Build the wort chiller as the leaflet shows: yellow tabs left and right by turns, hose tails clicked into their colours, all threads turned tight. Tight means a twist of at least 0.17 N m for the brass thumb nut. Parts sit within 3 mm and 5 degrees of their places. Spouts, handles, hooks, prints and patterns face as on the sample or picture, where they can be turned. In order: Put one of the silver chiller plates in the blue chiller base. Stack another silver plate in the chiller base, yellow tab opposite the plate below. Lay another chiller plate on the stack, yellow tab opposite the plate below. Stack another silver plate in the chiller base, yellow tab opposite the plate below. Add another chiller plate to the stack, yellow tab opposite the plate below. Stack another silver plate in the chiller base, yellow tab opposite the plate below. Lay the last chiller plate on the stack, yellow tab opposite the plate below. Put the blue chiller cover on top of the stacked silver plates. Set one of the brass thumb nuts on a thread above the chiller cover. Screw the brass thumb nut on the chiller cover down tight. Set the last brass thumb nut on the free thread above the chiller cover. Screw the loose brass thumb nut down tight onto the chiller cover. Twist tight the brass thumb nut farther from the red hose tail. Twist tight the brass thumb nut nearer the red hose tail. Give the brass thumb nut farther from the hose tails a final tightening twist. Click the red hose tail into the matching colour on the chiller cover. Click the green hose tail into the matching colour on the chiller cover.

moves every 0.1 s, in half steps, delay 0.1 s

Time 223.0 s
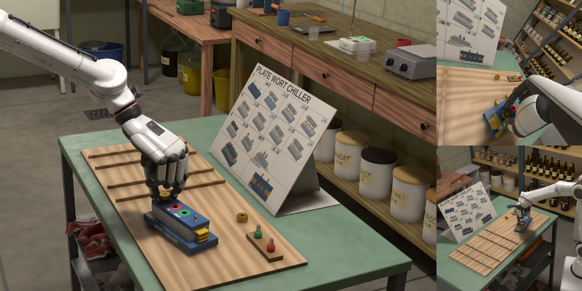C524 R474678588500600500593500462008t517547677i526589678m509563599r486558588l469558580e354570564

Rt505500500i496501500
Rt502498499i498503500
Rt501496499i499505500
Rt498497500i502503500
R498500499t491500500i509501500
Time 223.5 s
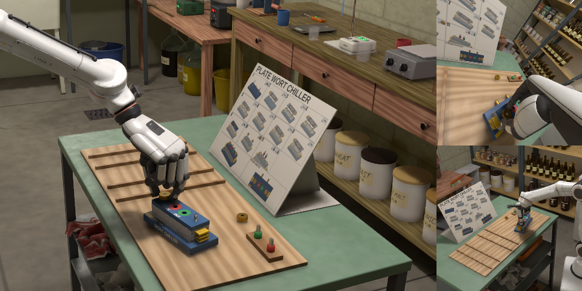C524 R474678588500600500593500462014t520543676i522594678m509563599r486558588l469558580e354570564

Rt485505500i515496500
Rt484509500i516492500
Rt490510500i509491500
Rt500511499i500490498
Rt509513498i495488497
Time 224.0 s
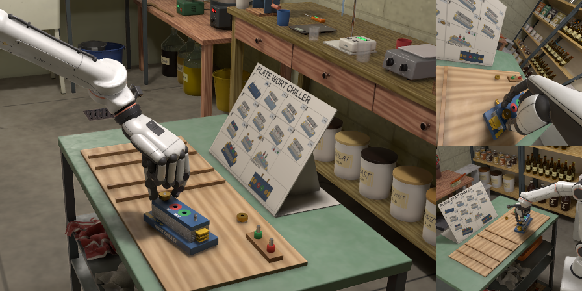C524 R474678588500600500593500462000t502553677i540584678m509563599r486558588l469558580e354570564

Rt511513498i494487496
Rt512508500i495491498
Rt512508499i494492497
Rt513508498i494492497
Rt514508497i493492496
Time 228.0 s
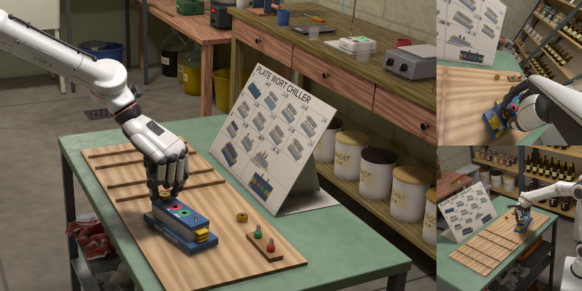C524 R474678588500600500593500462000t503554676i539582677m509563599r486558588l469558580e354570564

Rt512507500i495492498
Rt513507499i495492497
Rt514507499i494493497
Rt515507497i493493496
Rt517508497i493492496
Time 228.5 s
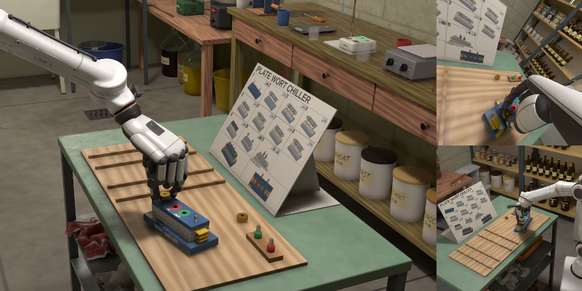C524 R474678589500600500593500463001t505552675i533585678m509563599r486558588l469558580e354570564

Rt518509497i492491496
Rt518511497i493490496
Rt517512497
Rt516513497i497488497
Rt512508498i499492498
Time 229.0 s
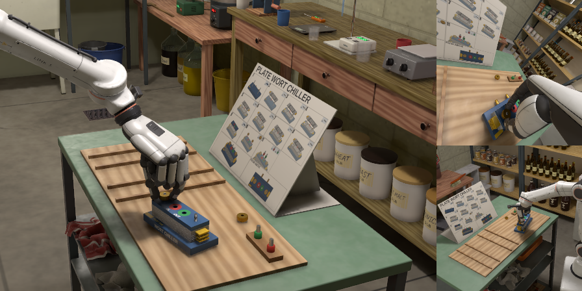C524 R474678588500600500593500463006t511548676i523588678m509563599r486558588l469558580e354570563

Rt511499500i499501500
Rt510494501i499506500
hold
hold
hold
hold
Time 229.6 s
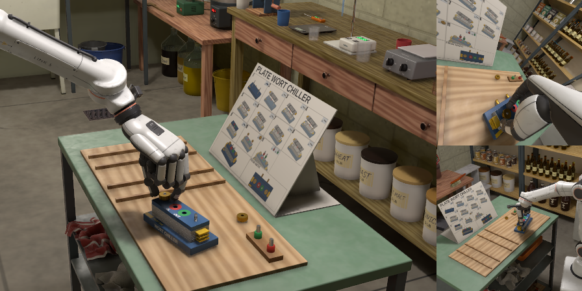C524 R474678588500600500593500462015t521542677i522594678m509563599r486558588l469558580e354570564

hold
Rt500499500i499499500m500500503r500499502l500499501
Rt500498500m499498506r500498504l501498504
Rm499499505r500499504l501498504
R500494500t501495500i500502500m499500503r500500503l501498504
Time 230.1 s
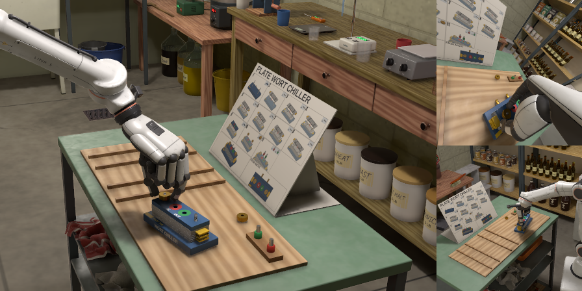C524 R474678588500600500593500462015t521541677i521594678m509561604r486557592l470556583e354570564

R503474499m500501502l500499501
R513460500l500499501
R544462502500504500500
R574476505500508500500
R591494507500510500500
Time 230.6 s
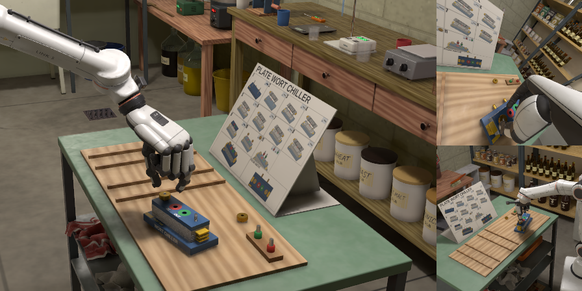C524 R483671589500600500591500459021t521537677i522596678m509562605r486557593l469555585e360572565

R596508507500510500500
R596520507501510498500
R594528506499510497500
R585530506499510497500
R578528507500508496500
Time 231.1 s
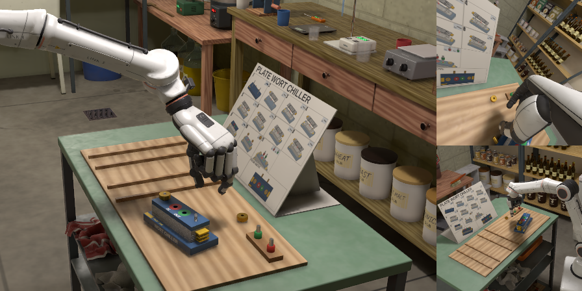C524 R506675590498600500588501452021t521537677i522596678m509562605r486557593l469555585e384583572

R568526504500506496500
R553526503500506496500
R537526503
R521526502
R509520500
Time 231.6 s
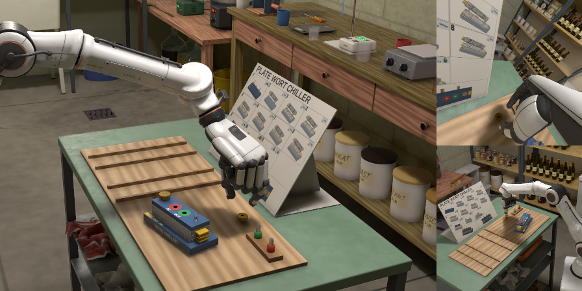C524 R522684592499600500585500447021t522537677i522596678m509562605r486557593l469555585e396594576

R500512500501502498500
hold
hold
hold
R498498499
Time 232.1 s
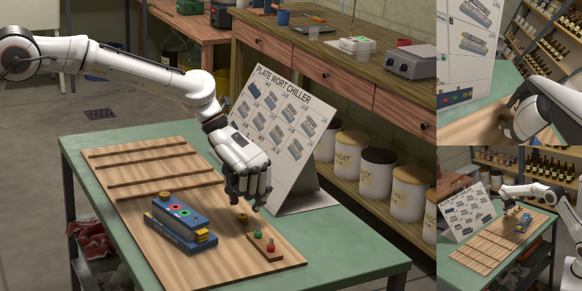C524 R523686592500600500584500447021t522537677i522596678m509562605r486557593l469555585e397594576

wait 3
R495512497
R491526495
R491530495
R494524499
R496518500
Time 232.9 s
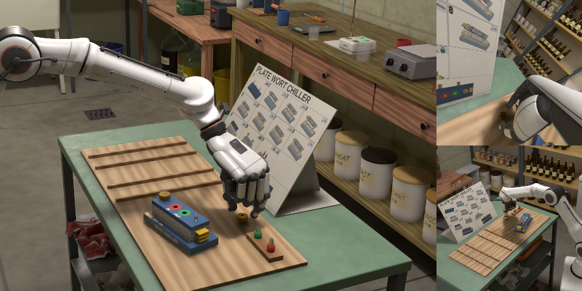C524 R522692591500600500584500446021t522537677i522596678m509562605r486557593l469555585e397595576

R498514499
R498506499
R498500499
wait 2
Rt500505500i500496500
hold
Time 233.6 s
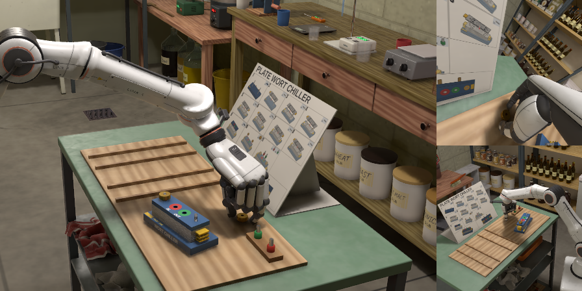C524 R522694591500600500585500447021t522537677i522596678m509562605r486557593l469555585e398595576

Rt500505500i500495500
Rt500504500i500495500
Rt500504500i500495500
Rt500504500i500494500
Rt499504500i500494500
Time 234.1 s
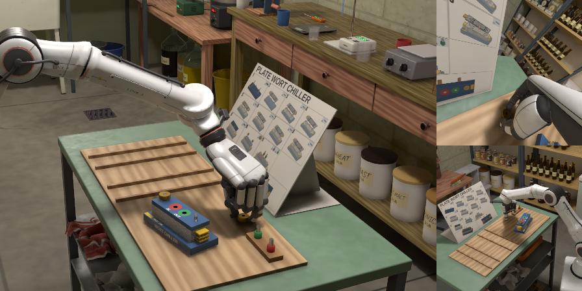C524 R522694591500600500584500447011t522544677i522591679m509562605r486557593l469555585e398595576

Rt500503499i501495498
Rt500508498i501491497m500500496r500501497l501501497
Rt501514495i502486495r500500496l501501496
Rt502515496i502486496m500500495r500500496
Rt501515496i502485496m500500495r500500496l501501496
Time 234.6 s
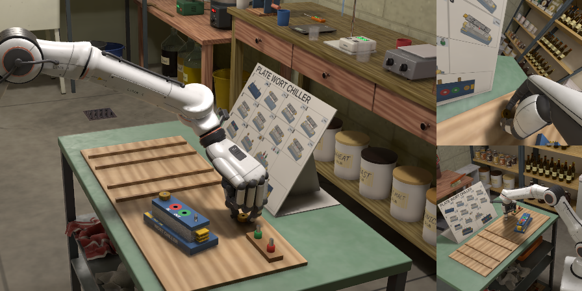C524 R522694591500600500585500447009t522545676i522589678m509562602r486557590l470556582e398595576

Rr500500496
Rm500500496r500501496l501501497
Rm500500496r500501496l500501497
R496488498
R494466495m500500496r499501496l500501497
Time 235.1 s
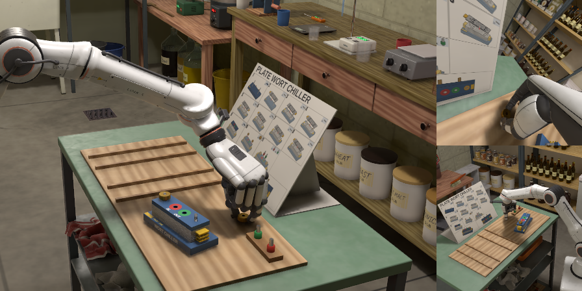C524 R521693591500600500584500447009t522545676i522588678m509562595r486558584l470558576e398595576

R481444484m500500496r499501496l500501497
R465432468
R451428455m500501497r500502498l500501498
R444432446
R437442443
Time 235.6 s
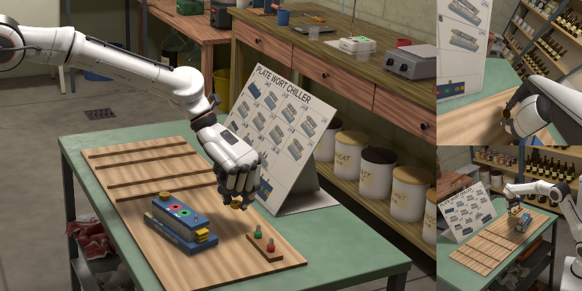C524 R512677582501600500584499446009t522545676i522588678m509563590r486560580l469559573e385583570

R436456440
R438468441
R443482445
R450492454
R462498465
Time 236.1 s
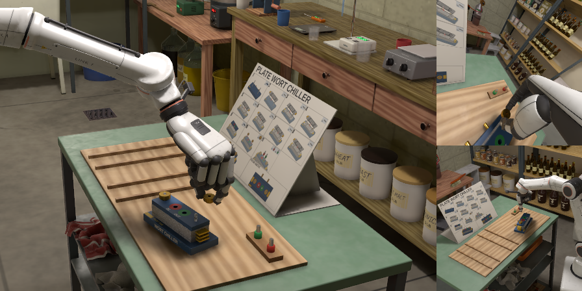C524 R496670567501600500585499447009t522545676i522588678m509564590r486560580l469560572e368574563

R474504477
R488510489
R496510498
hold
hold
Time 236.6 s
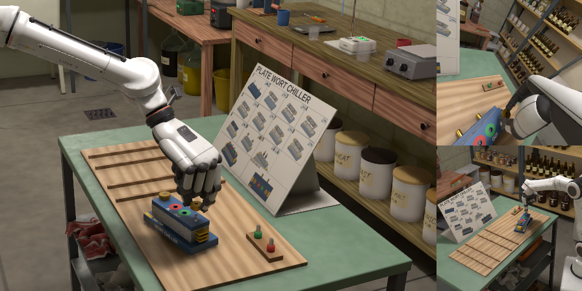C524 R493672564500600500585500447009t522545676i522588678m509564590r486560580l469560572e366573562

hold
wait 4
R499500497
R500504496
R500506496
R499506497
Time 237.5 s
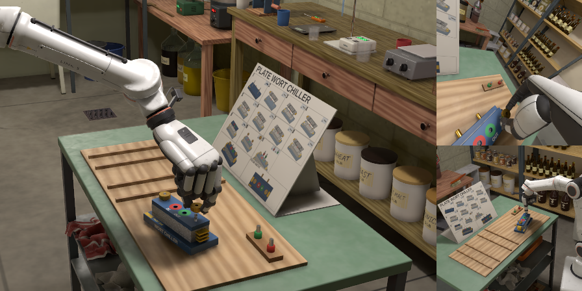C524 R493673563500600500584500447009t522545676i522588678m509564590r486560580l469560572e367574562

R498504499
R498504499
R497506501
R497506501
R498506499
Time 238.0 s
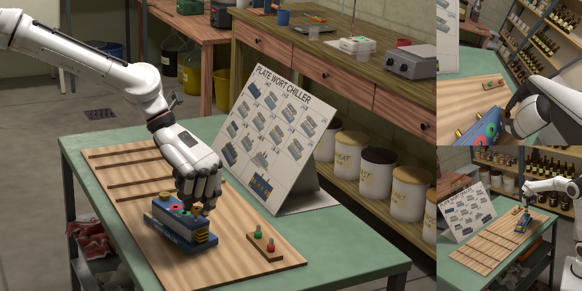C524 R493674563500600500584500447009t522545676i522588678m509564590r486560580l469560572e367574562

R498508499
R498498499
hold
hold
hold
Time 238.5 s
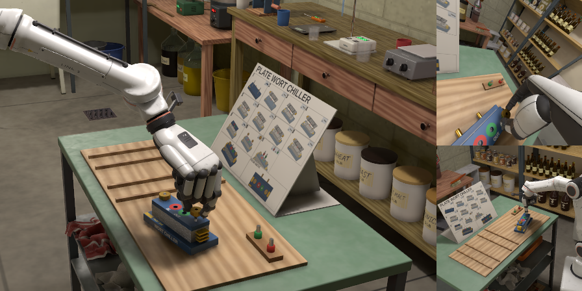C524 R493675563500600500584500446010t522545676i522588678m509563590r486560580l469560572e367574562

hold
hold
hold
R498502499
R497506501
R497508501
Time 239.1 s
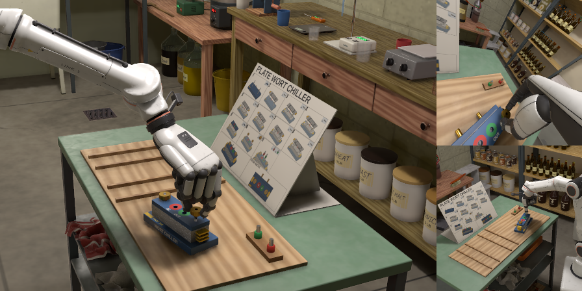C524 R493675563500600500585500447010t522545676i522588678m509563590r486560580l469560572e367574562

R498508499
R498506499
R498506499
hold
hold
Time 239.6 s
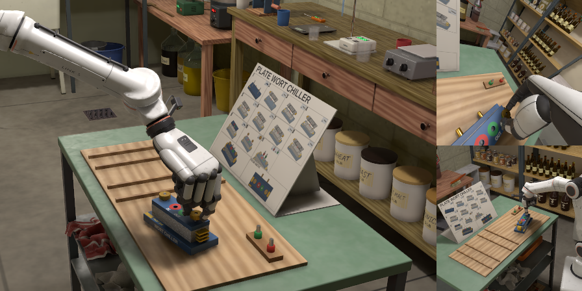C524 R493677563500600500584500447010t522545677i522588678m509563590r486560580l469560572e368574562

Rt501512497i502488497m500500501r500500501l500500501
Rt500500499i500500499m500500503r500499502l500499502
Rt499495500i500505500m500500504r500499503l501499503
Rt495496500i504504500m500500504r500499503
Rt488500500i511500500m500500503r500500503l501500502
Rt484506500i516494500m500500503r500500503l500500502
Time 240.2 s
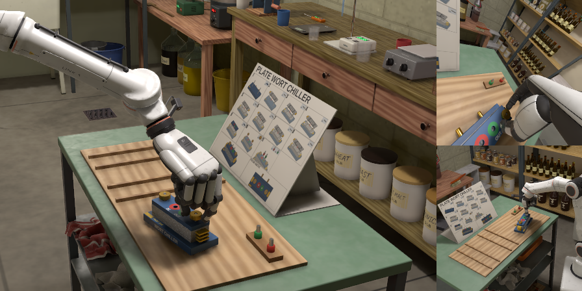C524 R493677563500600500584500447015t513541677i530591678m509563595r486559584l469559576e368574562

Rt485509500i515492500
Rt493510500i507491500m500500502r500499502l500499502
Rt503511499i498490498
Rt510513499i493487497m500500502r500500501
Rt512508500r500500501l501500501
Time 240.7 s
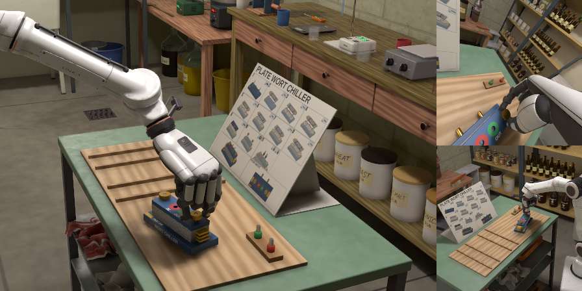C524 R493677563500600500584500447000t505553677i538581678m509563598r486558587l469557578e368574562

R497498501i495490497
Rt512507499i495491496r500500501
Rt512508498i493491496
Rt513508497i492491495
Rt513509496i492490495m500500501
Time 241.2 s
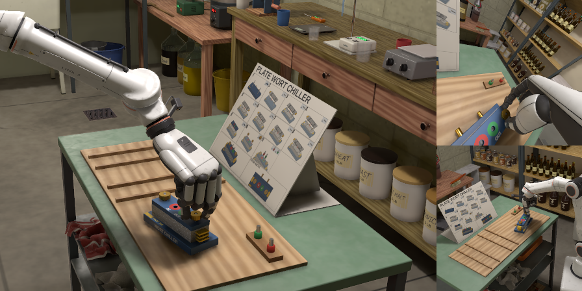C524 R493677563500600500584500447005t510548677i533585679m509563598r486558588l470558579e368574562

Rt513511496i493489495
Rt512512496i495488496r500500501
Rt510513496i496487496
Rt504500500i496500500
Rt502498500i498502500
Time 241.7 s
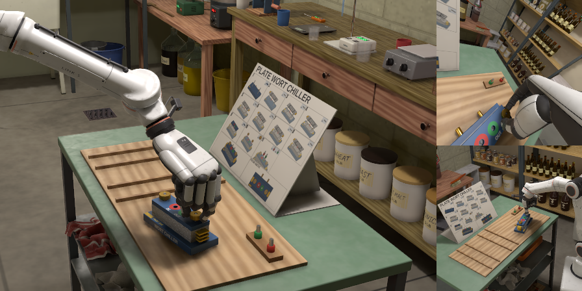C524 R493678563500600500584500447011t520544677i522589678m510563599r486558588l470558579e368574562

Rt501496500i500504500l500500501
Rt499497500i503503500
Rt492499500i509501500
Rt485504500i514496500
Rt483508500i515492500
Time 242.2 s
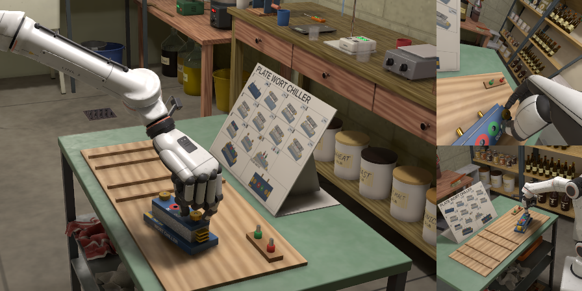C524 R493677563500600500585500447014t513541677i531591678m509563599r486558589l469558580e368574562

Rt490509499i510492499
Rt499511499i501491499
Rt508513498i495488497
Rt510513499i493487497
Rt511507500i494490497
